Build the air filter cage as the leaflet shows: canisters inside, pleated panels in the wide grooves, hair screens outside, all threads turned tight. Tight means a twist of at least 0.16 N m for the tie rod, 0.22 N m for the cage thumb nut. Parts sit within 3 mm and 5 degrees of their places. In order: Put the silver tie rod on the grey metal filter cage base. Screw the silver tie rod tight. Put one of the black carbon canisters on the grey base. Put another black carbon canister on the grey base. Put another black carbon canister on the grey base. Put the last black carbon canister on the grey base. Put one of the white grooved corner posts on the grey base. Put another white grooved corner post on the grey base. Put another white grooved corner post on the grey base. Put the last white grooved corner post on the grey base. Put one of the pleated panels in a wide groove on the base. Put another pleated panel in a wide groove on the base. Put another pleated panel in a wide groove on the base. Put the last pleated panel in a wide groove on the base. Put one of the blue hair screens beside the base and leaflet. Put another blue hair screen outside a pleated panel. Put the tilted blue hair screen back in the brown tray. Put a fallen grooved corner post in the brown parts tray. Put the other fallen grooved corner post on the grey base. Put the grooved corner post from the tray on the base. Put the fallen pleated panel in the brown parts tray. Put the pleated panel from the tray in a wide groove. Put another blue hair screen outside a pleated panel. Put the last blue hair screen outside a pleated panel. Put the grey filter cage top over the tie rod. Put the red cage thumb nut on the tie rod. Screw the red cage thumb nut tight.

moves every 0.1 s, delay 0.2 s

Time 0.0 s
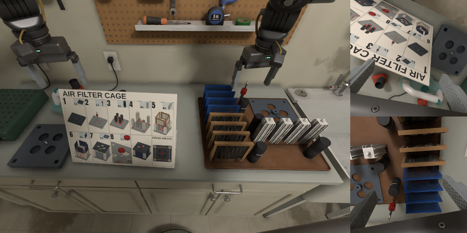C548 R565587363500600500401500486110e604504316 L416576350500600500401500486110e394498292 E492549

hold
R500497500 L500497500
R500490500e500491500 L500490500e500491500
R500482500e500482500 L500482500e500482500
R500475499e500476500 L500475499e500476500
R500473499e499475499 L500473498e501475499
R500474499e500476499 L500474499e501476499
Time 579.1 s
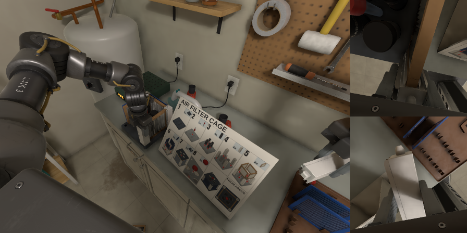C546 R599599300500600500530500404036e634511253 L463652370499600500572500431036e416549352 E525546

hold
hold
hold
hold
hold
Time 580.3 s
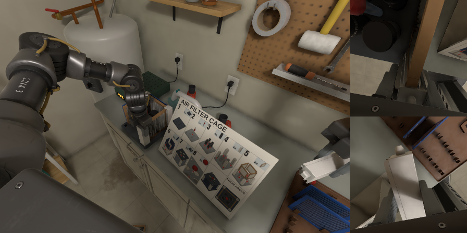C546 R599599300500600500530500404036e634511253 L463652370500600501572501431036e415549352 E525546

L500500501500500500500
hold
hold
hold
L500500500500500500516
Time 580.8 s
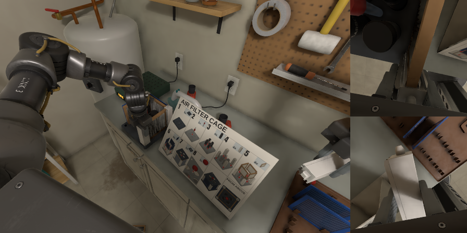C546 R599599300500600500530500404036e634511253 L463652370500600500572501431035e415549352 E525546

hold
hold
hold
L500499499
R498498501501496498500 L500490499
R497497502502490495500 L499479499
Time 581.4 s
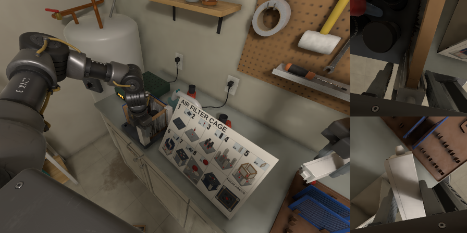C546 R599599300500600500530500404036e634511252 L463652370500600500572500431051e415549352 E525546

R495494503503484492500e487487508 L499468500
R493493504505480490500e480478507 L499462499
R491492506506478489500e479476506 L500459500
R490491506507478490500e482481505 L500458499
R489490507508478491500 L501458499
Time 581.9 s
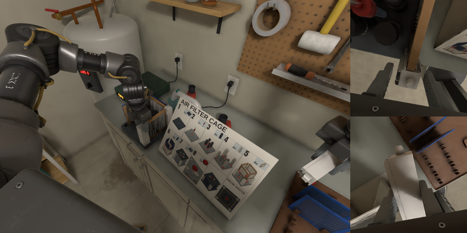C546 R597597301511599507551500414035e627504256 L463638370500600501572501431051e412540350 E525546

R490490508509477491500 L504457498
R490491508509477492500 L508454495e505465493
R489491508509478493500 L511448492e509458491
R487491507510478494500 L513444491499501501500e511453488
R486491507511477494500 L514443490499503500500e511455486
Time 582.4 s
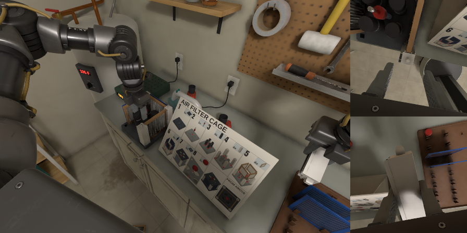C546 R591592305520594527581500441035e622499256 L465615369500600501572501431051e412524346 E525546

R486491508512478495500 L514444490500510500500e513453483
R486492508512478496500 L514444490500519500500e513455481
R485493508512478498500 L516445489499525501500e515459481
R484494508512477499500 L518447488499527500500e518459477
R484494508512478499500 L523449485500528500500e521460476
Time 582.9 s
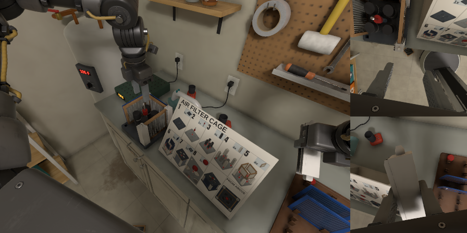C546 R584588310512584552597500477035e626500254 L472587364500600501558501419052e418502337 E525546

R483495507512478500500 L527453482500529500500e523465477
R482496507513477501500 L530460479500529500500
R481497507513477503500 L532467478499529500500
R481497507512477504500 L535476477499528501500
R481497507512477505500 L536482476500528500500
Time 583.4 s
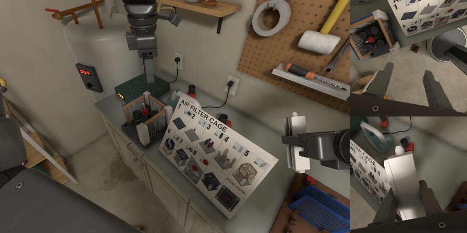C546 R575585314488571569599500517035e640515247 L485563355500600501512501401052e430485327 E525546

R482497506512477505500 L537488475500529500500
R481497505512477506500 L537491474500529500500
R480496504511477507500 L537495474499528500500
R480496504510477508500 L537498474499528500500
R481497504509477509500 L538501474500528500500
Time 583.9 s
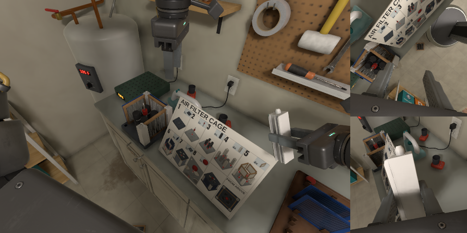C546 R565584317455555571584500554035e651541236 L503555342499600501461500408052e444479321 E525546

R481497503509477510500 L538501474500528499500
R481496502509477511500 L538500474499529499500
R481496501507478511500 L537500474499529500500
R481497501506477511500 L537500474500528500500
R482497501506477512500 L538500474500528500500
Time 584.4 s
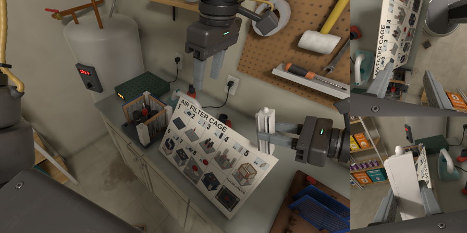C546 R556582318423535553556500583035e652555236 L523555329499600500421499438052e461477316 E525546

R483497501505477512500 L538500474500528499500
R484497500503478512500 L537501475500528500500
R486497499502478512500 L531500479500523500500
R488497498502478512500 L523500484500517500500
R491497499501482510500 L513500490500509499500
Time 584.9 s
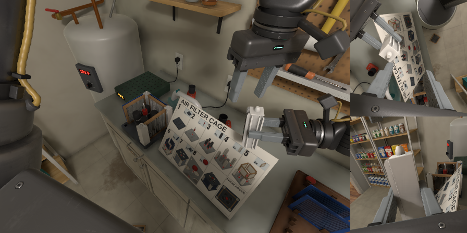C546 R547581319403513519520500598035e646564248 L542555316499600501401499484051e478476306 E525546

R493498499500487507500
R495499499500493504500
L498500500499500500500
hold
R501499499
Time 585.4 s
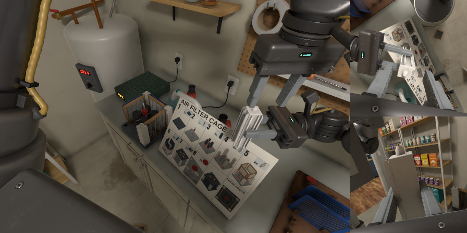C546 R544580318400500496496500600036e641568256 L547555312500600501400500495051e481476304 E525546

hold
hold
hold
R498500501 L499499501
hold
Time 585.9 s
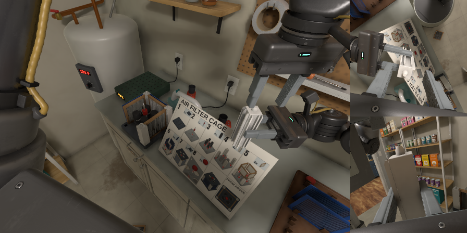C546 R544580318400500496496500600036e641568256 L547555313499600500400499495051e481477305 E525546

hold
hold
L499507507
L497514514
L497521515500500499500
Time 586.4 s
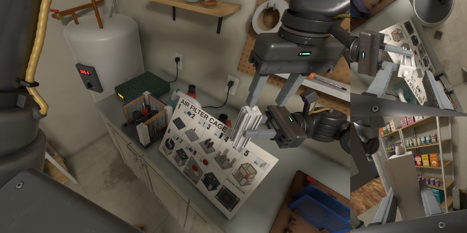C546 R544580318400500496496500600036e641568257 L547556314499600500400499495051e481477305 E525546

L498525511
L499528506
L500530502
L500529499
L500529499
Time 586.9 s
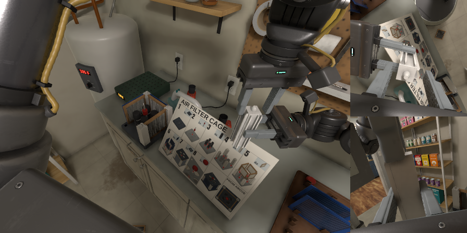C546 R544580318400500496496500600036e641568256 L546569318500600500400500495051e482483313 E525546

L500523500
L499516500
L499508500
hold
hold
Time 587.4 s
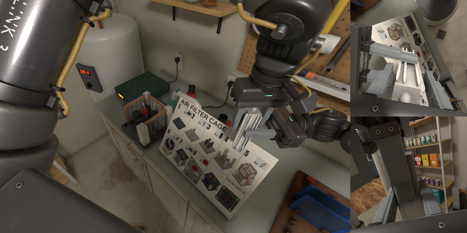C546 R544580318400500496496500600036e641568256 L546579318500600500400500495051e484488318 E525546

hold
hold
hold
L500500500500501500472
hold
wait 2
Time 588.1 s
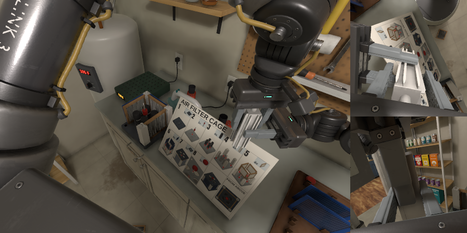C546 R544580318400500496496500600036e641568256 L546579318500600500400500496042e484488318 E525546

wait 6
L500500499
hold
hold
R500499500500500500524
hold
hold
hold
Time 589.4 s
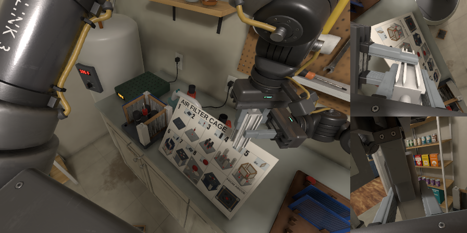C546 R544580318400500496496500600046e641568257 L546579318500600500400500496036e484488318 E525546

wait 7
R500500499
hold
hold
R500500500
hold
L494499500
L485499499
L476500499
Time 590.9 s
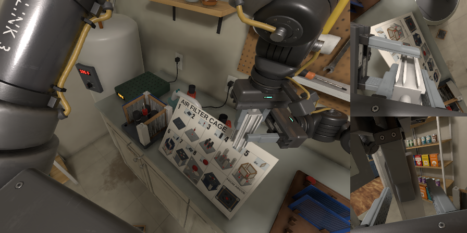C546 R544580318400500496496500600060e641568256 L546580318500600500400500496036e484488318 E525546

L470500499
L468500500
L469500502
R500500500500500499500 L468501509500498501500
R500501500500500496500 L465502519500495501500
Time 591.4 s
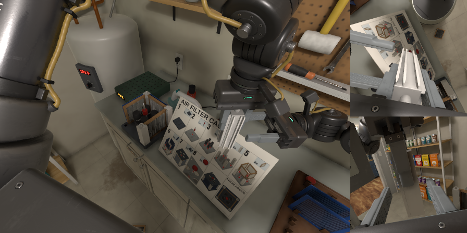C546 R544580318400500496496500600060e641568256 L533580318501600500400501496036e471486323 E525546

R500502500500500492500e501480504 L460504528500488500500e463501513
R499503500500500488500 L457505533500478500500e460503514
R499504500501500482500 L456505535500470500500e459507514
R501506499501499477500 L455506536500466500500e459510513
R505507499501501474500 L457505536500465500500
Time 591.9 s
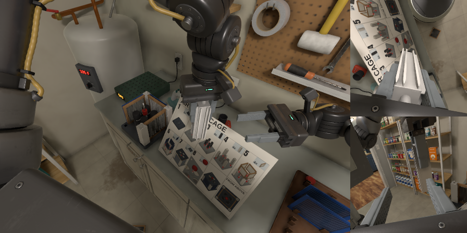C546 R544581318401513496496500600060e641558258 L514582330500600500404500473036e452487330 E525546

R509507498500505472500 L457505536500464501500
R512508498500509471500 L457505535500464501500e461516511
R514508498499513471500 L457505535501465500500e461520512
R516508498497518472500 L457505536501465500500
R519507497495524472500 L456506536500465500500
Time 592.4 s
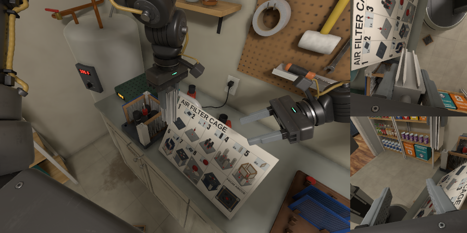C546 R548585318417556503504501600060e639533258 L491584348500600500438500422036e431495336 E525546

R522507496492529472500 L456506536500465501500
R525507494489534473500e475454505 L457505536500465501500
R525507493486538475500e467455512 L458505536501465500500
R525506491483540477500e460459518 L457505536501465500500
R523506490481541481500e459468521 L456505537501465501500
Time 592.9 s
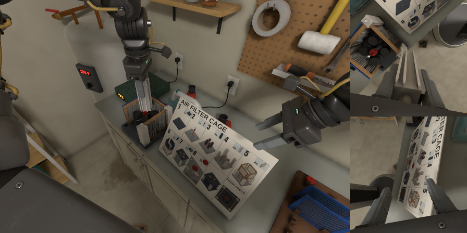C546 R559589316460589523552501586060e630511259 L469587367500600499496499400036e416503337 E525546

R522505489480542485500 L457505537500465501500
R521505488482543490500 L458506537500465500500
R521505488486542495500 L459507536501466500500
R520505489490542498500 L462511533501473501500
R519504489495542500500 L468517528501483501500
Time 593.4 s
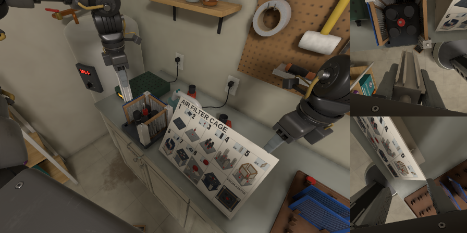C546 R571591310498600506596500528060e617502266 L447591385501600499555499417036e409510338 E525546

R518504491498542500500e512505492 L476525521501492501500e501515508
R517504491499541500500e513504490 L484532514
R517504492500542500500e514505490 L492535508e496524508
R518504492500542500500e516507489 L497534504
R518504492500542500500e515507489 L500528502
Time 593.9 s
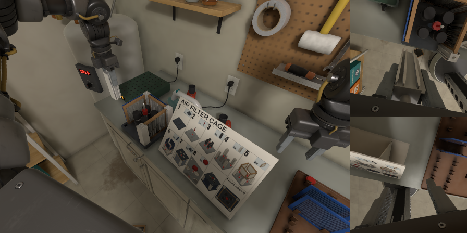C546 R580593306500600500590500456060e622505263 L433603397499600499573500431036e408520343 E525546

R518504491500542500500e511501488 L501520500
R518503491500543500500e508496486 L501511499e496511502
R518503491500542500500e509498487
R517503491500540500500e511503488
R515503493500538500500e511505490
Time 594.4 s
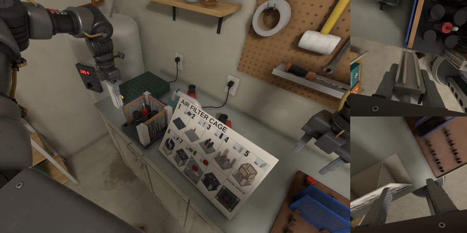C546 R589595302500600501535501406060e628506256 L433614398500600500572500431036e407527345 E525546

R514503494500534500500
R512503495499529500500
R510502495500524500500
R507501496500519500500
R505500497500514500500
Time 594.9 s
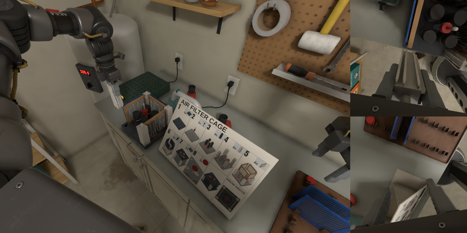C546 R596597298500600500476500403060e633509252 L433614398500600500572500431036e407527345 E525546

R503500498500508500500
R502500499500504500500
L500500500
hold
hold
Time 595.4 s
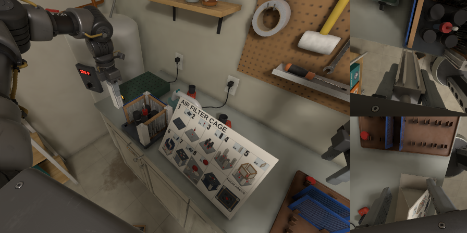C546 R598597297500600500458500409060e635510251 L433614398500600500572500431036e407527345 E525546

L500505501
L501510502
L501512502500499499500
L501510501
L500506500
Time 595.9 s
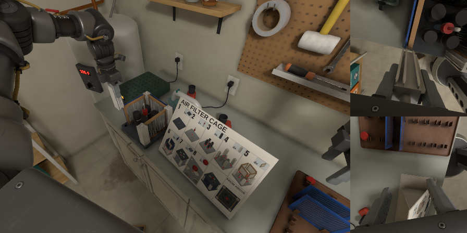C546 R598597297500600500458500409060e635510251 L433617398500600500572500431036e407529346 E525546

hold
hold
hold
hold
hold
L501500500
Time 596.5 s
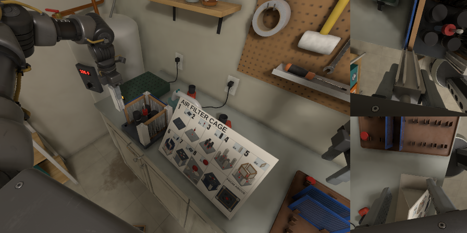C546 R598597297500600500458500409060e635510251 L433619398501600500573500431036e407530346 E525546

L501501500
L500502500
L500502500
L500503500
L500503500
L500504500
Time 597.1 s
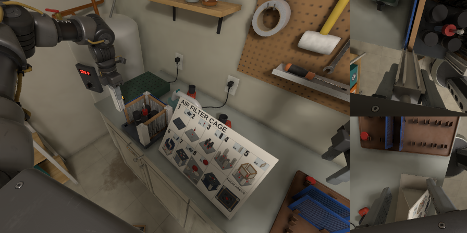C546 R598597297500600500458500409060e635510251 L433620398501600500573500431036e407530346 E525546

L500504500
L500505500
hold
hold
L500500499
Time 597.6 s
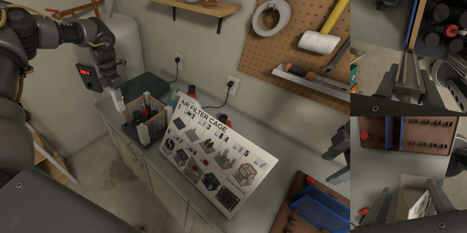C546 R598597297500600500458500409060e635510251 L433622399501600500573500431036e407532346 E525546

hold
hold
L500508500e499511502
L500517500e498518503
L500524500e498520503
L500524500
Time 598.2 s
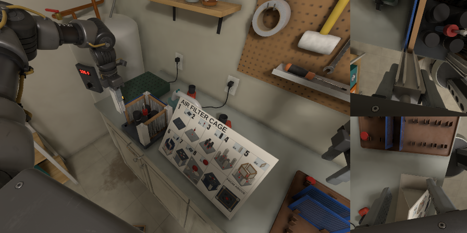C546 R598597297500600500458500409060e634510251 L433624399500600500573500431036e407535347 E525546

L500525500
L500524500e501520503
L500523499500501501500
L500524499
L500522500
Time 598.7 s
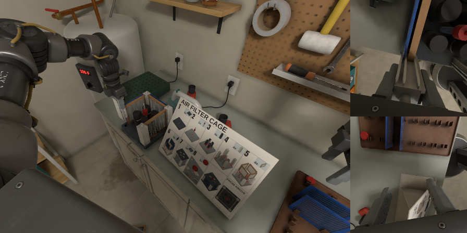C546 R598597297500600500458500409060e635510251 L433637398500600500573499431036e407545348 E525546

L500520500
L500515500
L500511499
L500505499
hold
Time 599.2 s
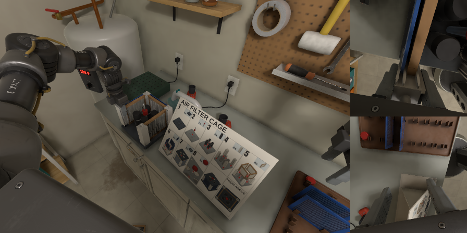C546 R598598297500600500458500409060e635510251 L433648398500600499572500431036e409550349 E525546

hold
L500500500
hold
L501500500
L501502500
L500504500
L500505500
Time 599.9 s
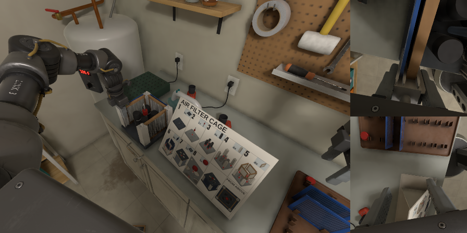C546 R598597297500600500458500409060e635510251 L433649398500600500572500431036e410551350 E525546

L500504500
L500504500
L500505500
L500505500
L500505500
